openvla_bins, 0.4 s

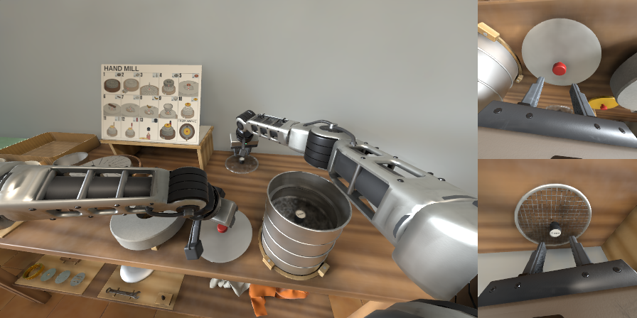R 14 -29 743, -7 50 86, -99 8 -12, 46. L -48 157 436, 16 52 84, -93 -21 31, 52. Base. Camera 453, 0 -83 -56

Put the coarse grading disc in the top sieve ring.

128 149 142 128 128 128 107 128 128 128 128 128 128 120 128 128 128
